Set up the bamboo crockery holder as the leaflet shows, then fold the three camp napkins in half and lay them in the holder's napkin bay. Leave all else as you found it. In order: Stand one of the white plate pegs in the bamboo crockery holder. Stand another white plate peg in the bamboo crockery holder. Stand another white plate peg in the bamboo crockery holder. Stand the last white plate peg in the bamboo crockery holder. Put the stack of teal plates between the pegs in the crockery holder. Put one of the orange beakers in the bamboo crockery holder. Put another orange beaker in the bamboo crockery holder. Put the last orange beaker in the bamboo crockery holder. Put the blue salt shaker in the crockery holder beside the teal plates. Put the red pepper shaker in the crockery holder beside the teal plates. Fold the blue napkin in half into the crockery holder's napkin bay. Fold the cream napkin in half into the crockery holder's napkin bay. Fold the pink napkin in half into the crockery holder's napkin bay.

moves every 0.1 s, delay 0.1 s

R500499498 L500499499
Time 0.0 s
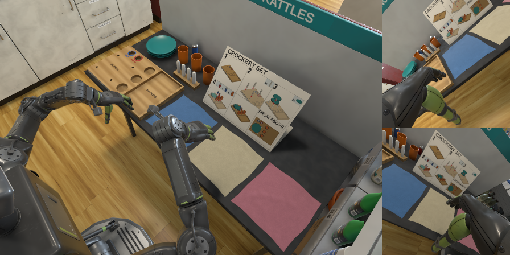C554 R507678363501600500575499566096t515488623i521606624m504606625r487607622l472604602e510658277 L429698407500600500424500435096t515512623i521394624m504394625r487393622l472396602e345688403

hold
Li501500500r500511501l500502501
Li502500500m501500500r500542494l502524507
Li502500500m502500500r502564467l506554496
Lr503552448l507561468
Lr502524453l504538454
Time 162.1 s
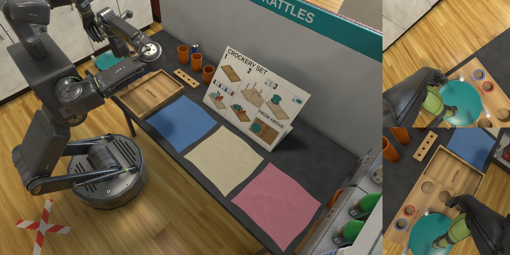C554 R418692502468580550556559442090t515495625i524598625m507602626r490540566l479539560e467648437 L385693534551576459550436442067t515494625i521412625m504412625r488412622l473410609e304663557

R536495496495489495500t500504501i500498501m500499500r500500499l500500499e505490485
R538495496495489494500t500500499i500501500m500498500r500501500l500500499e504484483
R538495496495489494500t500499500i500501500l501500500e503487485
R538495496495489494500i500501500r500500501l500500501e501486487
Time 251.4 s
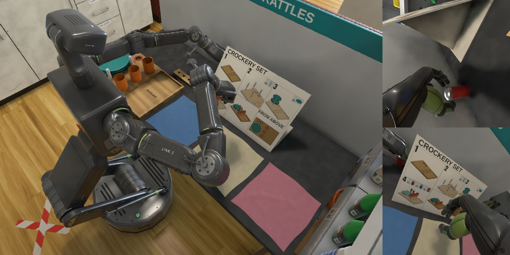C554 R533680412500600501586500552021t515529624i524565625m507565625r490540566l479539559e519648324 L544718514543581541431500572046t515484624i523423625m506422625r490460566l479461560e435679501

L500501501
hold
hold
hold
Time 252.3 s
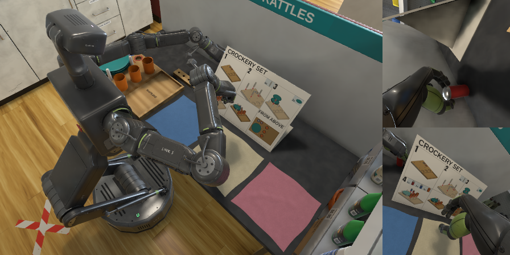C554 R533680412500600501586500552021t515529624i524565625m507565625r490540566l479539559e519648324 L545719514543581541431500572037t515479624i524427625m506427625r490460566l479461560e435679501

Lt500496500i500505500m500505500
Lt500499500i500501500m500501500
Lt500494499i500503499m500502499r500499498l500500498
Lr500500497l501500497
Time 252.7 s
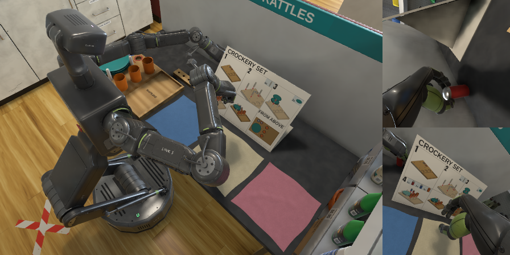C554 R533680412500600501586500552021t515529624i524565625m507565625r490540566l479539559e519648324 L545719514543581541431500572030t515476624i524431626m506431625r490460566l479461559e435679501

Lt500493499i500504499m500504499
Lr500500497l501499497
Lr500500497
Lr500500497l500500498
Lm500503499r500500497l500500498
hold
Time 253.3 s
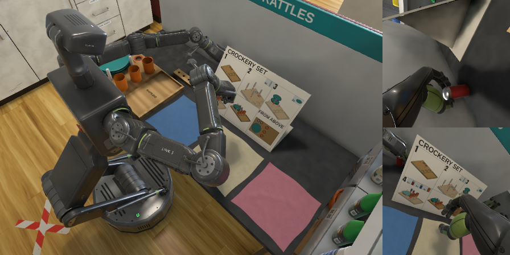C554 R533680412500600501586500552021t515529624i524565625m507565625r490540566l479539559e519648324 L545719515543581541431500572029t515476625i524432625m506432625r490460560l479460554e435679501

hold
Lr500499499l500499499
hold
hold
Lt501493498r499499499
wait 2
L497495499
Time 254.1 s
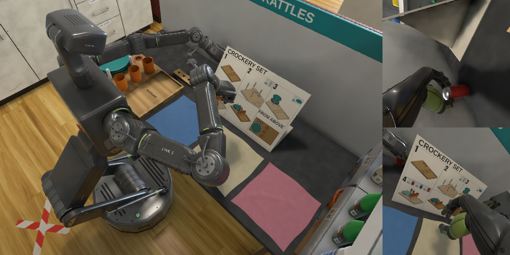C554 R533680412500600501586500552021t515529624i524565625m507565625r490540566l479539559e519648324 L545719515543581541431500572029t515476624i524432625m506432625r490459558l478459553e435679501

L496492499
L494488498
L492486498
L487485501
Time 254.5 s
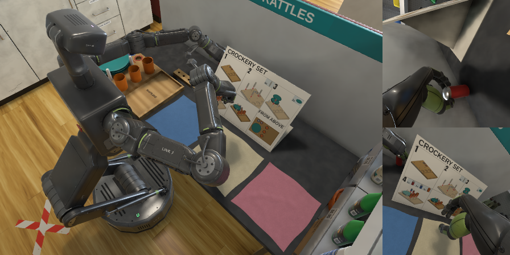C554 R533680412500600501586500552021t515529624i524565625m507565625r490540566l479539559e519648324 L543716514543580541431500572029t516476624i524432625m506432625r490459558l478459553e433678503

L481487503
L474489505499499501500e475494520
L470491506499498501500e472495521
L469492508500497500500
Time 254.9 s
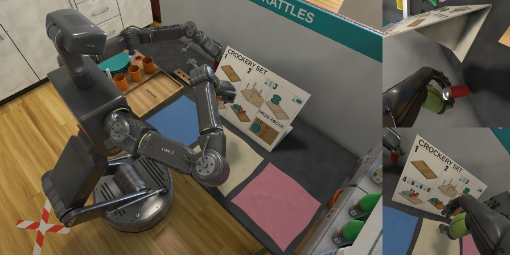C554 R533680412500600501586500552021t515529624i524565625m507565625r490540566l479539559e519648323 L537711515542581541430500572029t516476624i524432625m506432625r490459558l478459553e426677509

L469494508500497500500
L469494508500497500500
L469494508
L469495508500498500500
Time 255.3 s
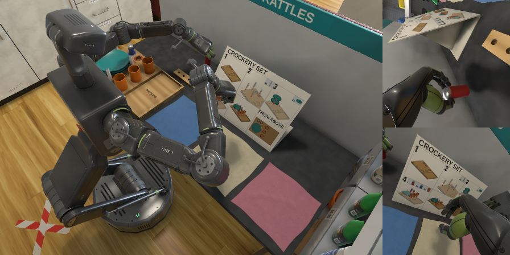C554 R533680412500600501586500552021t515529624i524565625m507565625r490540566l479539559e519648323 L522708519541580543427500568029t516476624i524432625m506432625r490459558l478459553e410676518

L469495508499498500500
L468495508499498501500
L469495509500498501500
L469495508500498500500
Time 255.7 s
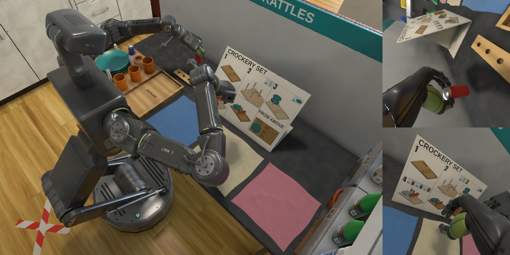C554 R533680412500600501586500552021t515529624i524565625m507565625r490540566l479539559e519648323 L509707522539581544425500566029t516476624i524432625m506432625r490459558l478459553e397676522

L469496508500498500500
L469496508500497500500e471495505
L469496508
L469496508500498500500
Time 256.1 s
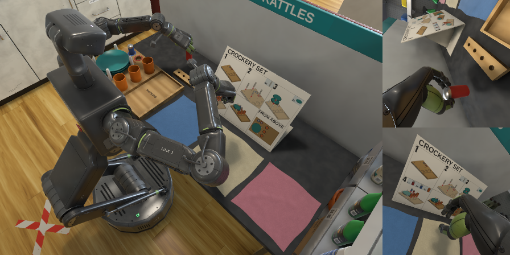C554 R533680412500600501586500552021t515529624i524565625m507565625r490540566l479539559e519648323 L496705526538580546422500563029t516476624i524432625m506432625r490459558l478459553e384675524

L469498508500497501500
L469498508499497501500
L469498507499497500500
L469498507500497500500
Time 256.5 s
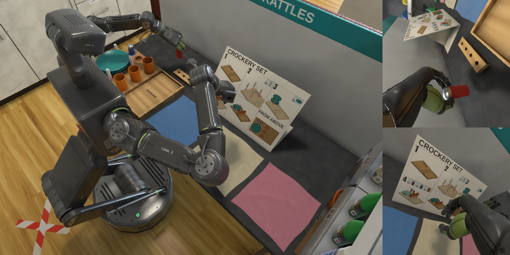C554 R533680412500600501586500552021t515529624i524565625m507565625r490540566l479539559e519648323 L483705529536581547420500560029t516476624i524432625m506432625r490459558l478459553e371674524

L469498507500497500500
L469498508500497500500
L469500507500497500500
L470500507500497500500
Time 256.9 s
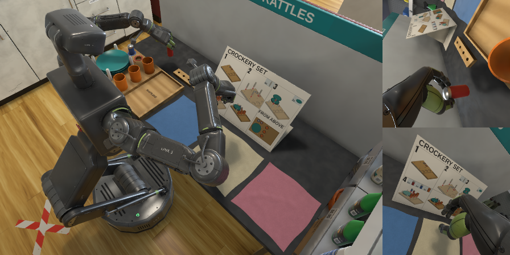C554 R533680412500600500586500552021t515529624i524565625m507565625r490540566l479539559e519648324 L469704532534581549417500556029t516476624i524432625m506432625r490459558l478459553e358673522

L469500507500497500500
L469500507500497501500
L469500507500497501500
L469500506500496500500
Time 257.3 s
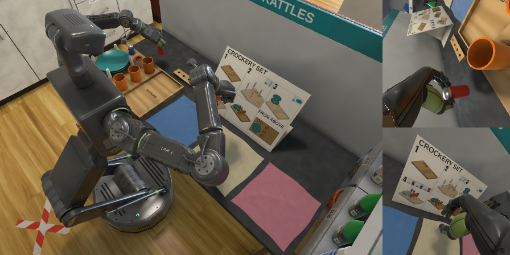C554 R533680412500600500586500552021t515529624i524565625m507565625r490540566l479539559e519648324 L456705535531581550415500553029t516476624i524432625m506432625r490459558l478459553e346670517

L469501505500496500500
L469502504500496500500
L469502503500497500500
L469503500
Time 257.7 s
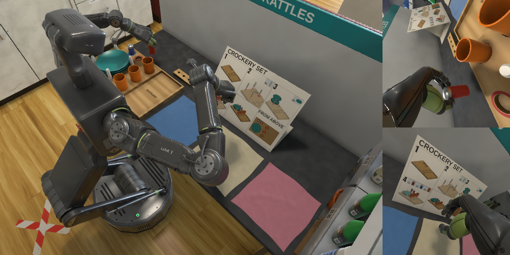C554 R533680412500600500586499552021t515529624i524565625m507565625r490540566l479539559e519648324 L443706538529581552412500548029t516476624i524432625m506432625r490459558l478459553e334667510

L470503497
L473503494
L477504492
L482504492
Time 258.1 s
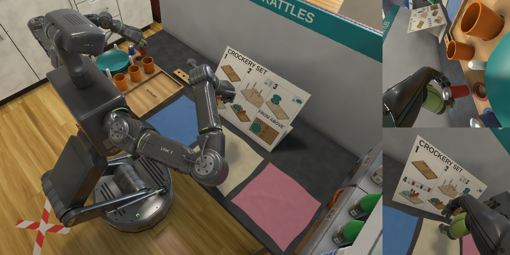C554 R533680412500600500586499552021t515529624i524565625m507565625r490540566l479539559e519648324 L430708536528581552412500547029t516476624i524432625m506432625r490459558l478459553e324662502

L486503493
L489502495
L492501496e493501493
L496500498e498502497
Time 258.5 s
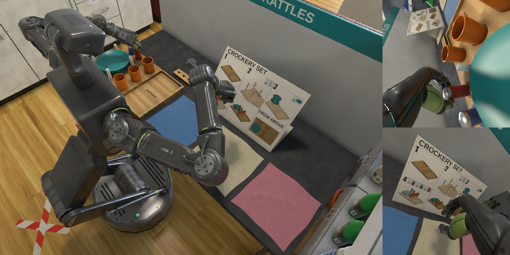C554 R533680412500600500586499552021t515529624i524565625m507565625r490540566l479539559e519648324 L424709533528581552412500547029t516476624i524432625m506432625r490459558l478459553e320660497

hold
hold
hold
L500499500500499500500
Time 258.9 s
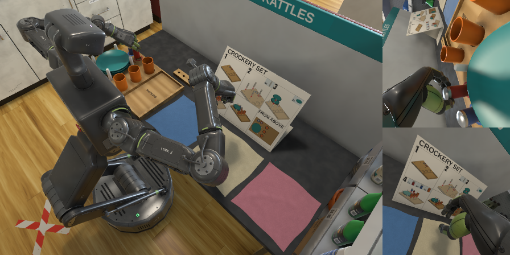C554 R533680412500600500586499552021t515529624i524565625m507565625r490540566l479539559e519648324 L424709533528581552412500547029t516476624i524432625m506432625r490459558l478459553e320660497

hold
L501500499
hold
L501501499501500500500
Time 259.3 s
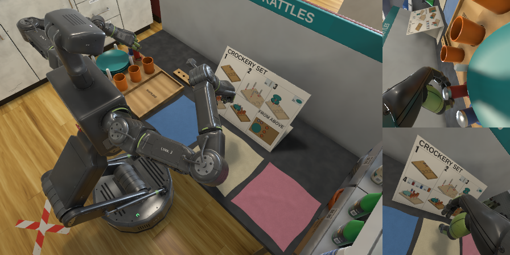C554 R533680412500600500586499552021t515529624i524565625m507565625r490540566l479539559e519648324 L424709533528581552411500547029t516476624i524432625m506432625r490459558l478459553e320660497

L501502500
L502502500501500500500t502494499i499504499
L502502500501500500500
L501502499
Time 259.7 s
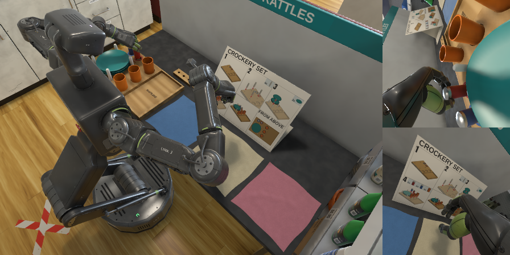C554 R533680412500600500586499552021t515529624i524565625m507565625r490540566l479539559e519648324 L425710533528580553411500547029t516476624i524432625m506432625r490459558l478459553e320660498

L501503499501500500500
L502502500502500500500
L501501500t499493499
L501500500
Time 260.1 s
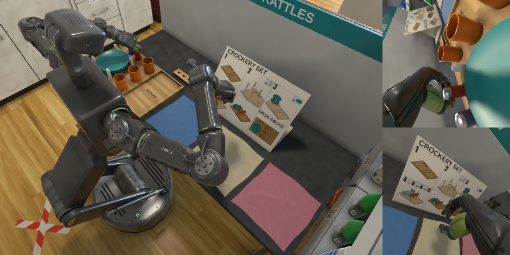C554 R533680412500600500586499552021t515529624i524565625m507565625r490540566l479539559e519648324 L425712533528579555412499547029t517476624i524432625m506432625r490459558l478459553e321660498

hold
hold
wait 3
L501500499
hold
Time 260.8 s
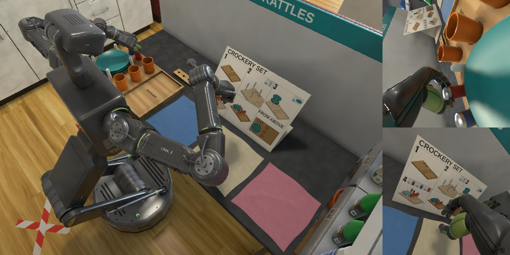C554 R533680412500600500586499552021t515529624i524565625m507565625r490540566l479539559e519648324 L425712533528579555411499547029t516476624i524432625m506432625r490459558l478459553e321660498

hold
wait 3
L500500500
L499501500
hold
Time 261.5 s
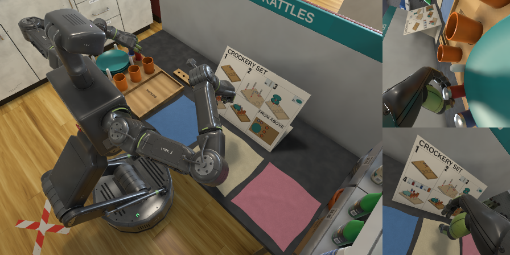C554 R533680412500600500586499552021t515529624i524565625m507565625r490540566l479539559e519648324 L425712533528579555412499547029t516476624i524432625m506432625r490459558l478459553e321660498

L500502499
L500503499
L500503499
L500502500
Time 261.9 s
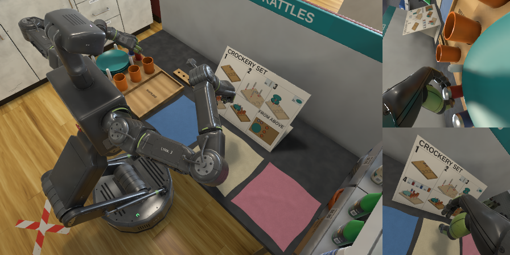C554 R533680412500600500586499552021t515529624i524565625m507565625r490540566l479539559e519648324 L425714533528579555412499547029t516476624i524432625m506432625r490459558l478459553e321660498

L500502500
L500503500
L500503500
L500503499
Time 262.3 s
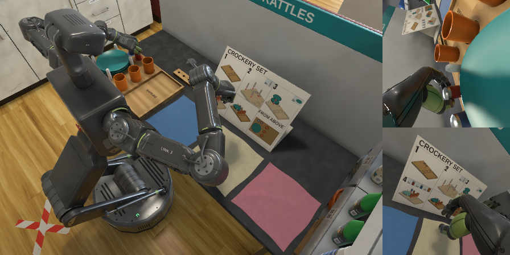C554 R533680412500600500586499552021t515529624i524565625m507565625r490540566l479539559e519648324 L425715533528579555412499547029t516476624i524432625m506432625r490459558l478459553e321660499

L500502499
L500502499
L500502500
L500502500
